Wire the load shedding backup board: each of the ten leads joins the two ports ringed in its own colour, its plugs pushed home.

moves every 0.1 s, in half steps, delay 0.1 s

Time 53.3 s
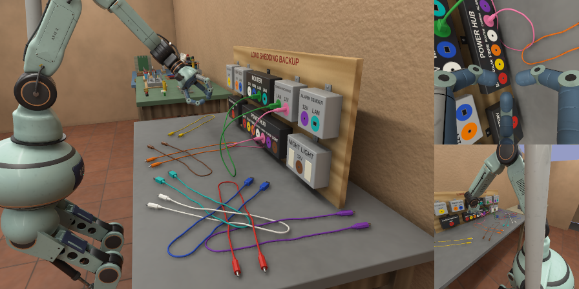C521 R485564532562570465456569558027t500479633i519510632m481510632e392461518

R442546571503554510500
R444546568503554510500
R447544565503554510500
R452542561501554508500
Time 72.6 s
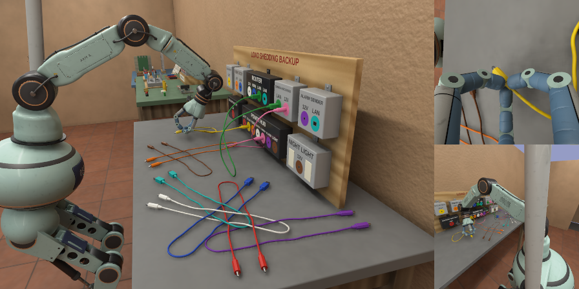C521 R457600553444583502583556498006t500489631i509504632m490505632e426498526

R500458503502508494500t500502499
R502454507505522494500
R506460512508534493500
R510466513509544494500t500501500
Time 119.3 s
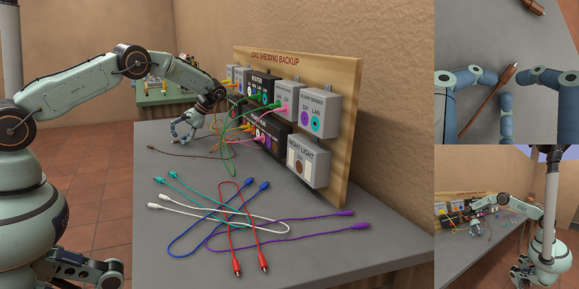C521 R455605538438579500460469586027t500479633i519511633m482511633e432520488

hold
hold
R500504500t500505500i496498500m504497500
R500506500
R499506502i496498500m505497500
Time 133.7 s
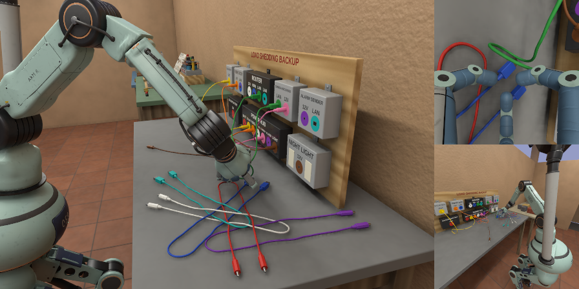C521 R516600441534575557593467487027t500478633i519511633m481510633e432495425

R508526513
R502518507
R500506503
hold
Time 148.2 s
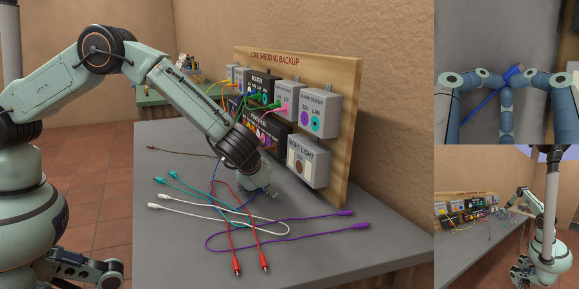C521 R528606435530574560594467493008t500487632i510506633m490506633e441509421

Rt500500499i498499498m501499498
Rt500503497i496498496m504497496
R500502500i495497496
R500494500i496498498
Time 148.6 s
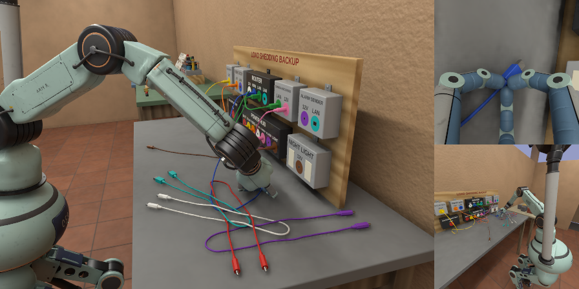C521 R528606435530574560594467493005t500488633i508505631m491506633e441509421

R500486500i498499499m505497496
R500472500t500502499i499499500m503498498
R498466499
R498476499
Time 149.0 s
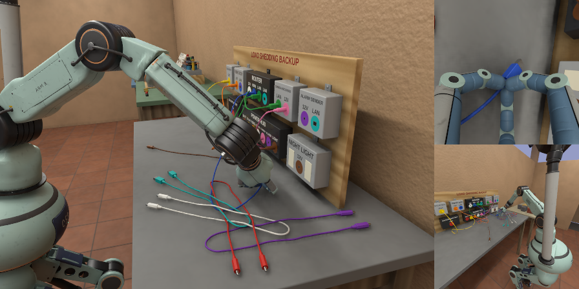C521 R528602435530574560594467493003t500489632i506503630m491506632e440507421

R500492500
hold
hold
R497478500500500497500t500503498i498499499m504497497
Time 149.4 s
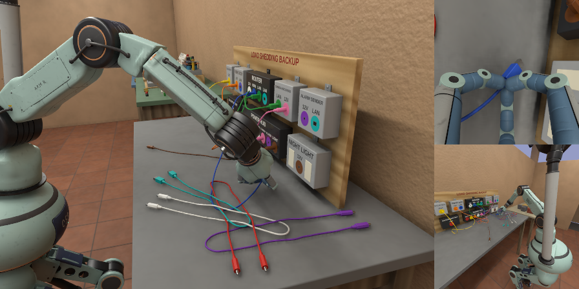C521 R528600435530574560594467493002t500489632i506503631m491506633e439505421

R492456504499502494500t500505497i496498497m507495495
R478442516499506494500
R461438529500508497500
R447438541500512500500t500505497i496498498
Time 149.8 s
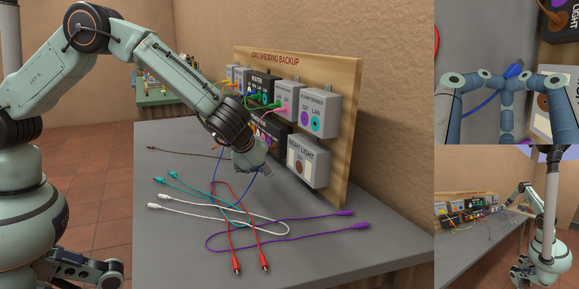C521 R523588439535573558592463490002t500489632i505503630m492506633e432494425

R439442552503516500500m508495494
R433448563503518500500
R429450572501518498500
R434452583502520497500t500506496i495498497
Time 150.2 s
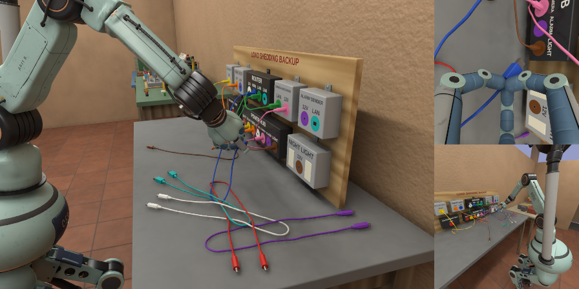C521 R511578450543572554590463478002t500489632i505503630m492506633e420481432

R443454590504520495500
R455454594504522495500
R463454600504522495500i496498498
R469456602505522494500
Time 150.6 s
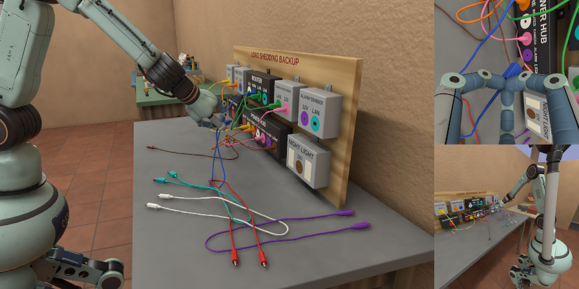C521 R500567470554569547584460463001t500490632i505503630m492506633e401469441

R473458607506522495500
R476462609505520496500
R482466608504520498500
R488470610504520501500
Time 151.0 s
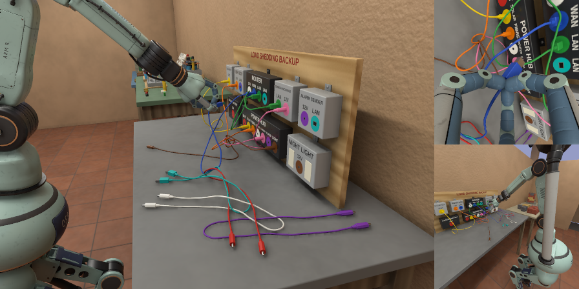C521 R495558493564566540575458449001t500490632i505503630m492506633e389464445

R492470614504520501500
R498474613503518502500
R505478614503518502500
R515484614504520505500
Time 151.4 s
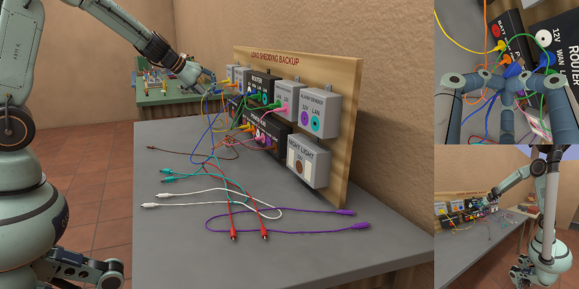C521 R494552518568566531567461437001t500490632i505503630m492506633e391465451

R521490613504522505500
R523498600504520505500
R525506581502516504500i495497497
R529512561503512502500t500507496i494497497m509493493
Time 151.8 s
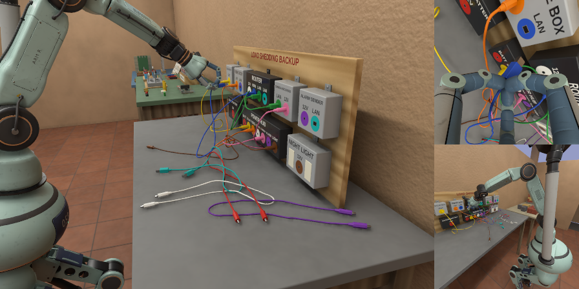C521 R498551541569569521558465426001t500490632i505503630m492506633e399473466

R535516543502510501500t500507495i493496496m510493492
R537514527501508498500t500508495i493496495
R534512515502504497500t500507495i494497496m509493492
R521506506t500506496i495498497m508494493
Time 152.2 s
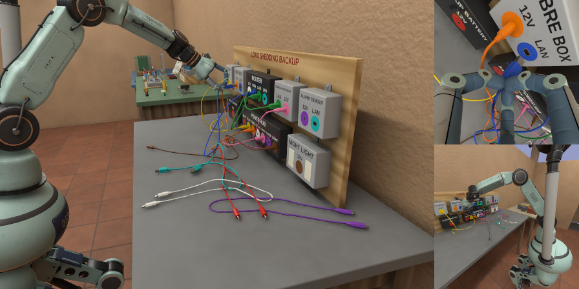C521 R506555549570569517552466422001t500490633i505502630m492506633e406481476

R507502500
hold
hold
hold
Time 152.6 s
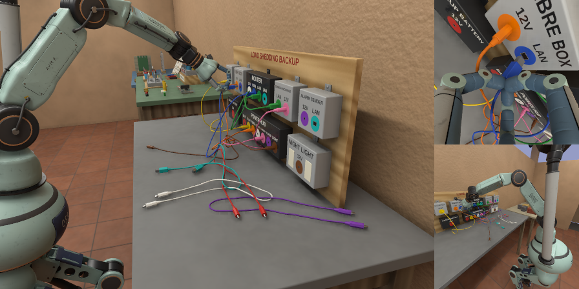C521 R507555549571568517552466422001t500490633i505502630m492506633e408483477

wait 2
R502500501499508504500
R503500502498514509500
R502502504497516510500
R500500503496516509500
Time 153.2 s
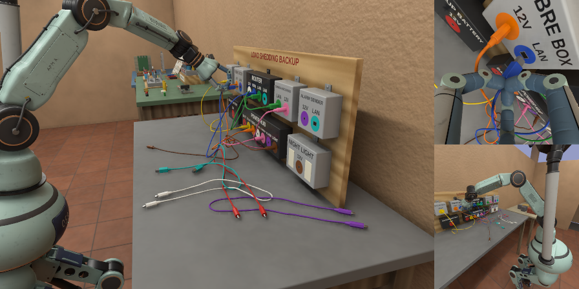C521 R508555549569571513549467419001t500490633i505502630m492506633e409484479

R500500503498510506500
R500500500
hold
hold
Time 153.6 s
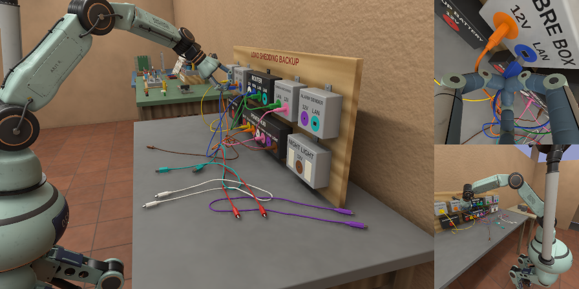C521 R508556550567574507544468416001t500490633i505502630m492506633e410487482

hold
R506500502499502502500
R512500504499502504500
R512502504
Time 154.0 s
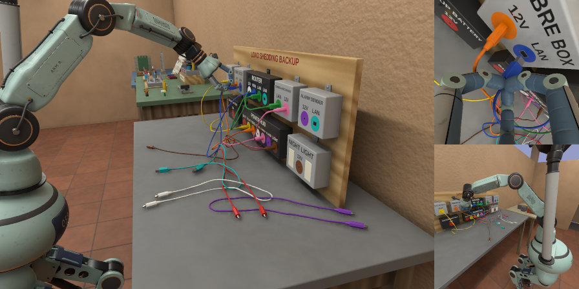C521 R508556550566575506544468416001t500490633i505502630m492506633e410488482

R510500503
R508500503
R508500503
R510498503
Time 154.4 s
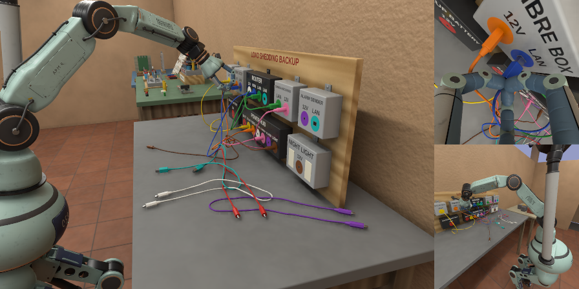C521 R511556550565575506544469416001t500490633i505502630m492506633e412490483

R510498503
Rt500507495i494497496m510493492
R504502501t500508495i493496496
Ri493496495m511492491
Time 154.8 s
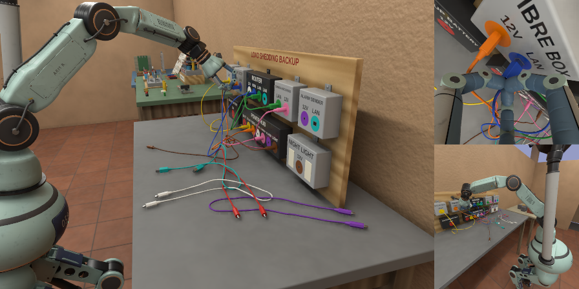C521 R512556551565575506544469416001t500490633i505502630m492506633e413491484

hold
hold
R509500502
R515500504
R516502505
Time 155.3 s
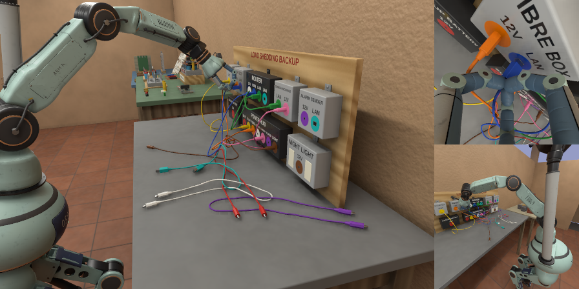C521 R512556551565575506544469416001t500490633i504502630m492506634e413491484

R519502504
R522502504
R522500504
R522502504
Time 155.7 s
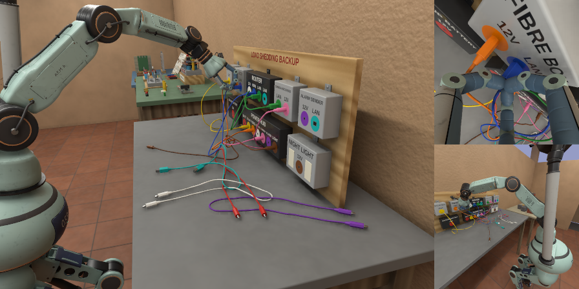C521 R513556551565576506544469416001t500490633i504502630m491506633e414493485

hold
hold
R512502501t500507496i495498497m509494492
R503502500t500500498i503502500m502498496
R498502499t500492500i511507502m493503498
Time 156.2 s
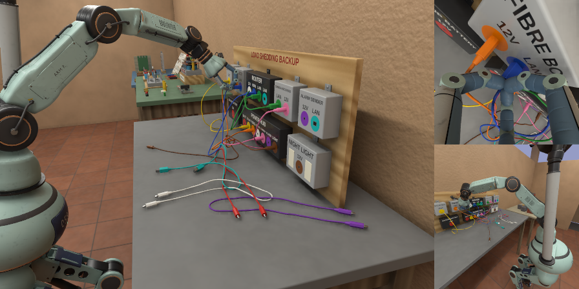C521 R513556551565575506544469416001t500489632i504502629m492506633e414492484

R495500496t500490501i514508504m490505500
R490496497t500490501i513508503m489506501
R487490498i507504502m494503501
R485480496t500496500
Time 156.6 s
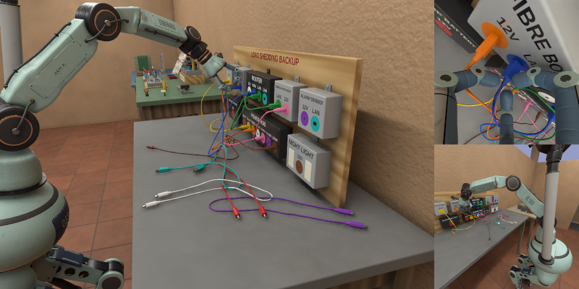C521 R512555551565575506544469416025t500480632i518510632m482510632e412490483

R484470495
R484458495504500498500t500500501
R483452492505502496500t500501500
R484458468509508494500t500502500
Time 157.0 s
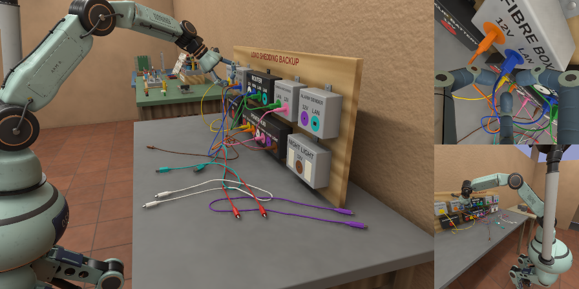C521 R509549550566575507544470415028t500477633i519511633m481510632e410487481

R486472442515516494500
R488490419518524496500
R487504403521528496500
R487516393524530495500
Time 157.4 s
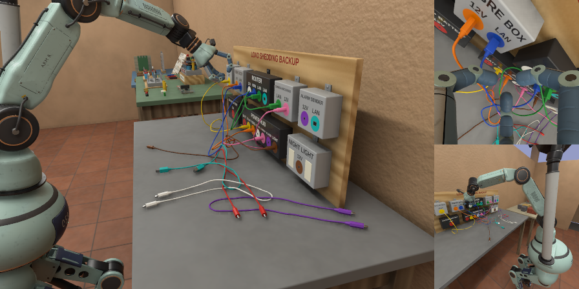C521 R506543539570571507533477408027t500479633i519511633m481510632e404478472

R486522388525530496500
R488526379527530498500
R489528377527528498500
R493526375528528499500
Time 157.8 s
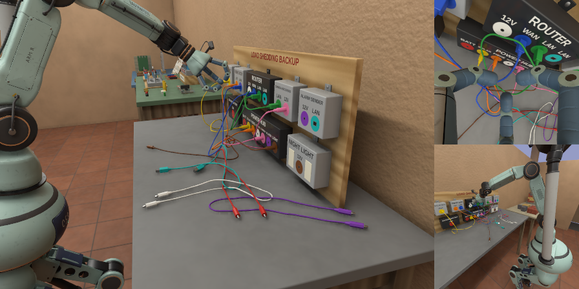C521 R503547514574567505511495401027t500479633i519511633m481510632e396469458

R499522377528528499500
R505520376528530499500
R509520377530530500500
R515518376529528501500
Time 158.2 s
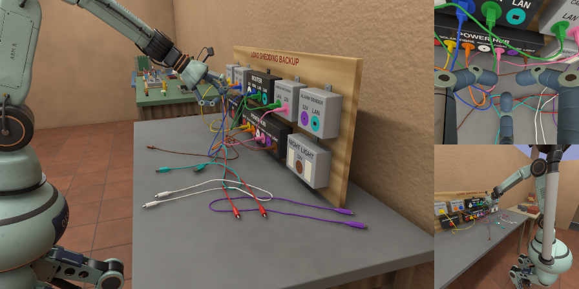C521 R503552486576565504490517402027t500479633i519511633m481510632e389465448

R518518376528528503500
R521516378526530502500
R525518379526530502500
R527522380526530505500
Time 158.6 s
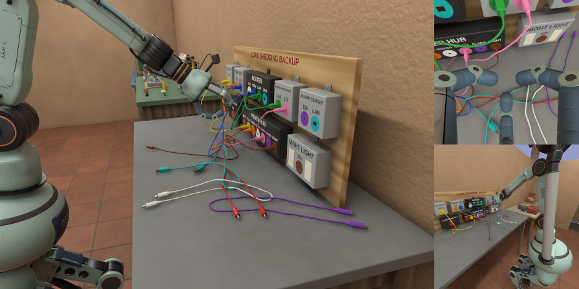C521 R506555459576565502470537412027t500479633i519511633m481510632e388464444

R531524381526532505500
R538526381528532506500
R545528386527532508500
R554532391527534508500
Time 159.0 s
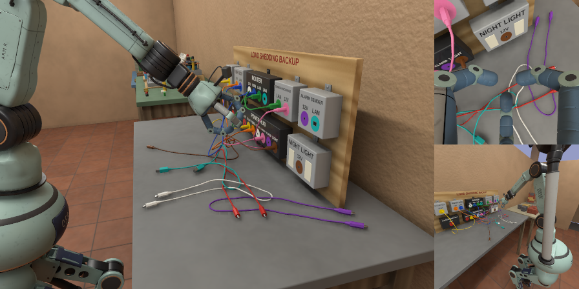C521 R513561433573568499450553431027t500479633i519511633m481510632e396467440

R564536401527534508500
R573540412528534506500
R581542425528532503500
R587546437526532502500
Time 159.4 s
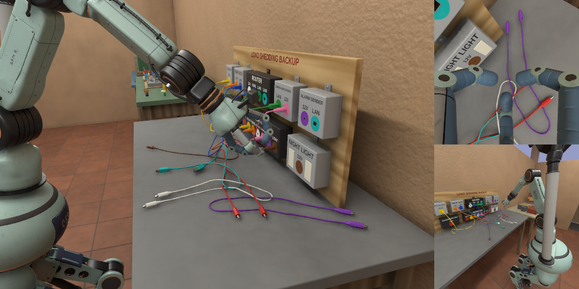C521 R526569410568573496433561458027t500479633i519511633m481510632e413475433

R591550448524530501500
R590552460523528500500
R587556467520528497500
R578554479516524495500
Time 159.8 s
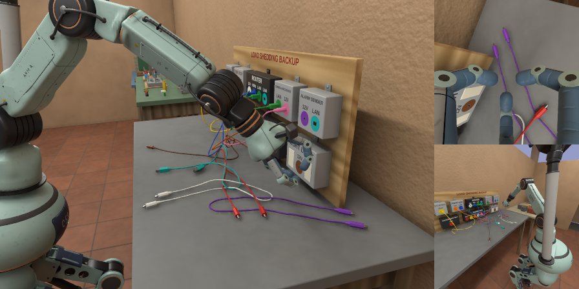C521 R545580397566575495425565486027t500479633i519511633m481510632e430492424

R570552487514520495500
R559548494511516496500
R550542500508510496500
R539534501504504495500
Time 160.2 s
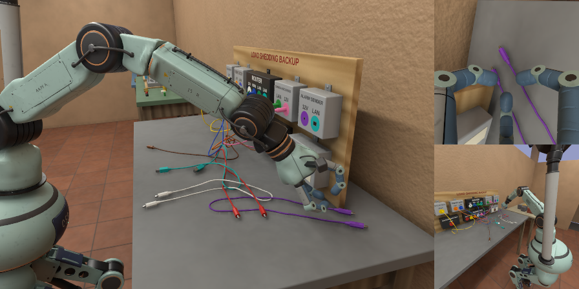C521 R559592392566575493425566505027t500479633i519511633m481510632e441510420

R529528501
R515516504501500496500
R505504504
hold
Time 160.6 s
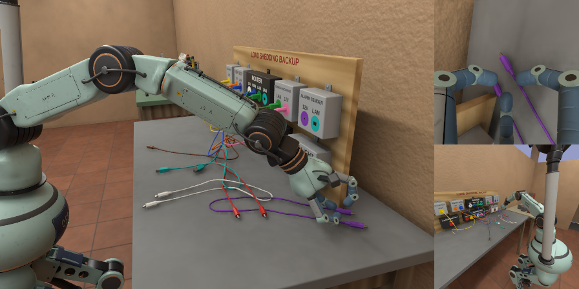C521 R566598392567574493427568508027t500479633i519511633m481510632e445519419

hold
R514510495500502500500
R524520491498504499500
R526526492
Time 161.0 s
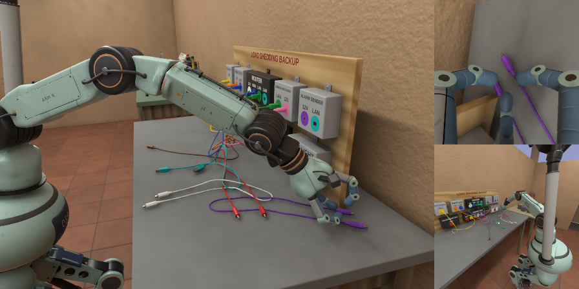C521 R567599392568573493427568508027t500479633i519511633m481510632e446521419

R522528497
R517524498
R508516499
R503508500
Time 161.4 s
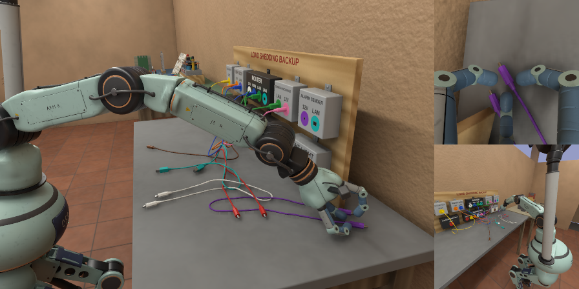C521 R571605391568573491428568509027t500479633i519511633m481510632e449531418

hold
Ri499500500
hold
Rt500505500i495498500m504498500
R502502501
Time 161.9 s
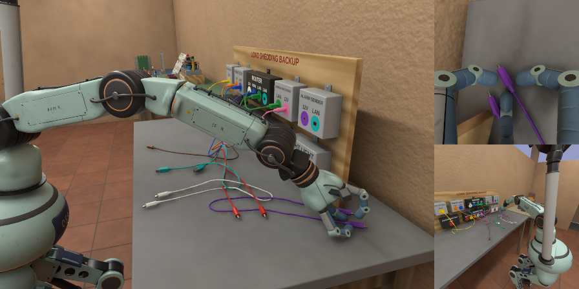C521 R572605391568573491428569509026t500479633i518510633m481510632e449532418

R502504504i495497500m504498500
R502504504t500504500i495497500m504498500
R502504504t500504500m504498500
Rt500504500i495498500m504498501
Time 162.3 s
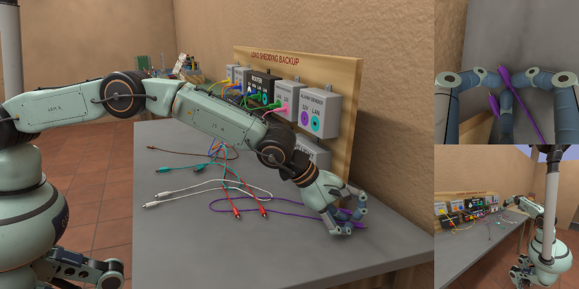C521 R572606391568573491428569509014t500485633i513507633m486507632e449532418

Rt500504500i495498500m504498501
Rt500505500i500500499m500501500
Rt500505500
Rt500505500
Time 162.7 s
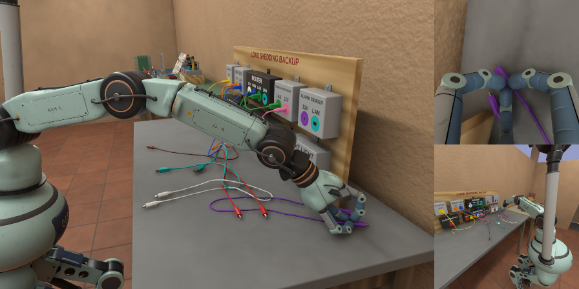C521 R572606392568573491428569509006t500491633i510506632m488506633e450533418

R500502500t500501499i498499499m503499499
R500504500t500502497i494497497m506497497
hold
R500496500
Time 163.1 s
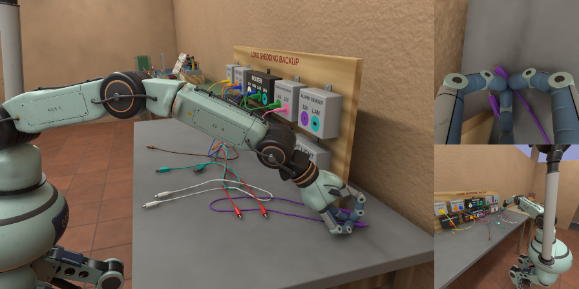C521 R572606392568573491428569509005t500493631i510505632m488505632e450533419

R500486500t500501500
R501470498i496499498
R501464498i495499498
R500476500
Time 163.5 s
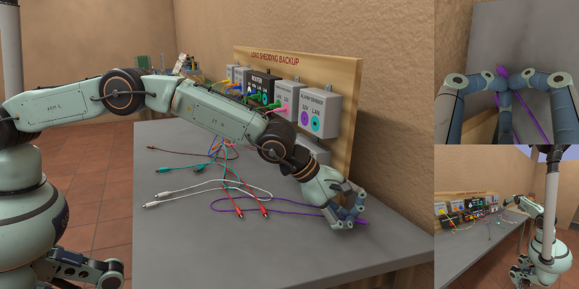C521 R572601391568573491428569509004t500493631i510504632m489505632e449530419

Rt500501499
hold
hold
R496478499t500502498i492497495m508497495
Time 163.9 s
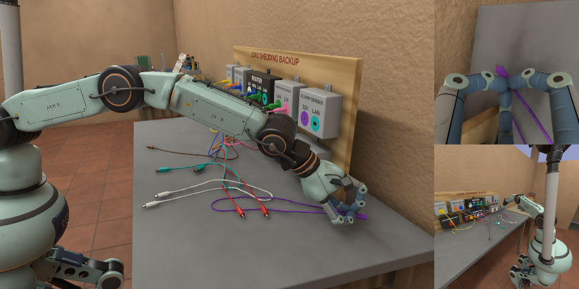C521 R572600391568573491428569509003t500494631i510504632m489505632e449529419

R490458497t500504497i490496493m510496493
R473454492499500502500i490496493m511496493
R456462489496498505500t500500501i495499497m506500497
R440468490497496508500t500499501i497500499m503501499
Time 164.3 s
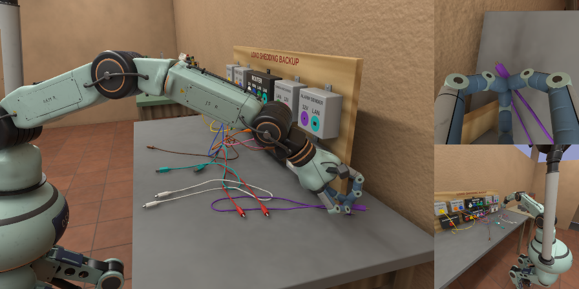C521 R568592390568573491427568508000t500494630i507504631m492503631e446522419

R428474493496496509500
R417472498496496509500t500502502i497499501m503499501
R412468507497494510500
R410464520497494510500i496498500
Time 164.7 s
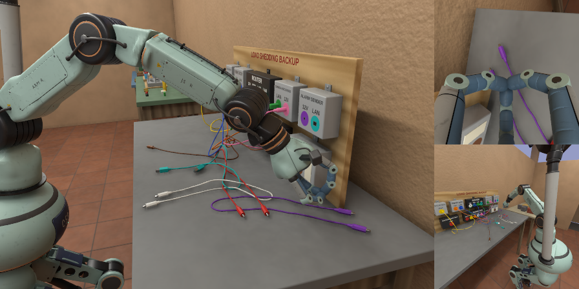C521 R552586389564577491423564504000t500494632i508504633m492504633e438503421

R409460532497494508500t500501500i498499499m502499499
R424462535496494505500t500503498i495497497m505498497
R460480520i495497496
R491496506
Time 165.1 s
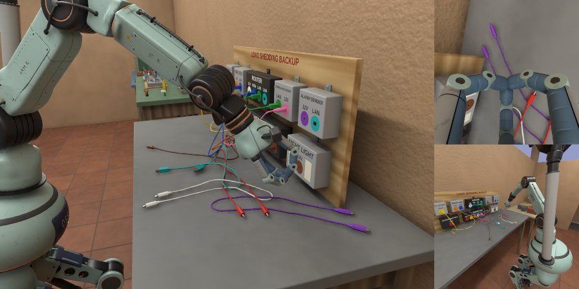C521 R534577396561579491421561499000t500495633i507504634m492504634e425486426

Rt500502498i496498496
Ri496498497m504498497
hold
R510508493501502498500t500500499i498499498m502499498
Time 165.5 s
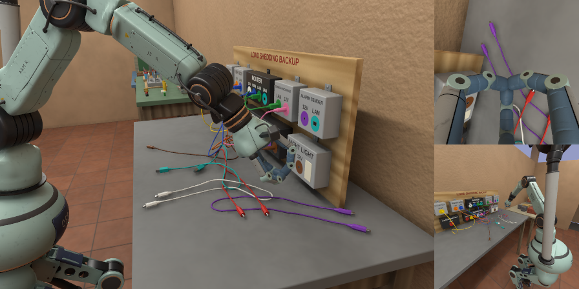C521 R534578396561579492421561499000t500495632i507505633m492504633e424485426

R527520478504506498500t500492500i504503499m496502499
R549532474505510496500t500485501i510506499m491506499
R570542480506510492500t500485502i511507500m490506500
R582544491504508491500t500491500
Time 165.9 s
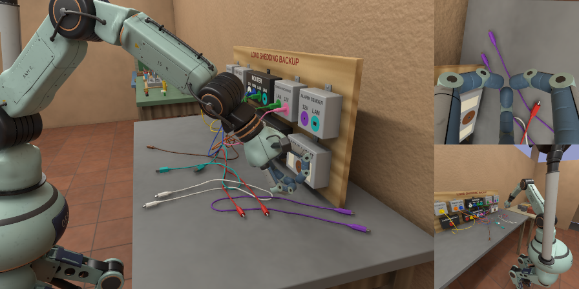C521 R542583392562578491422562505014t500484633i513508632m487507632e429491424

R585544496504506491500i504502500
R577540500503506490500
R566540499503504490500
R548534499
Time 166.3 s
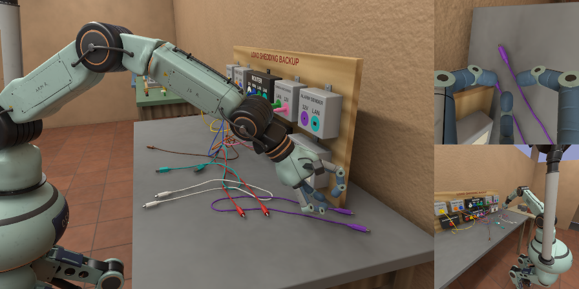C521 R561593391567574490427567511027t500478633i518511632m482511633e442511420

R534532498499500494500
R520520500
R508510499500498497500
R503500500
